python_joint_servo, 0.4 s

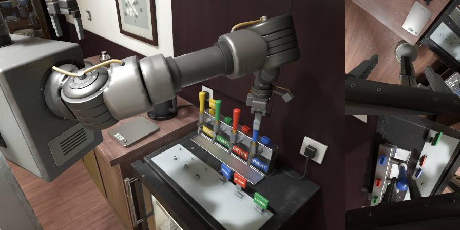R joints 109 50 -128 80 -69 15 22, 547 -494 260, 1 -1 -100, -99 -12 -1, 24. L joints 169 15 -144 122 -33 54 -172, 378 189 560, 0 0 -100, 0 -100 0, 110. Torso joints 938. Base. Camera -228 -616 766, 72 45 -53, 50 -86 -4
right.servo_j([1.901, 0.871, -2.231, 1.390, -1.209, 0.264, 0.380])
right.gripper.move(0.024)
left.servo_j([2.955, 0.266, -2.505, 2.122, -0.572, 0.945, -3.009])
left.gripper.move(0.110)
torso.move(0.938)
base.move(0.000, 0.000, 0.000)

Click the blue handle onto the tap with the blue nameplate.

right.servo_j([1.908, 0.879, -2.225, 1.398, -1.221, 0.277, 0.374])
right.gripper.move(0.016)
left.servo_j([2.958, 0.265, -2.505, 2.119, -0.573, 0.950, -3.011])
torso.move(0.937)
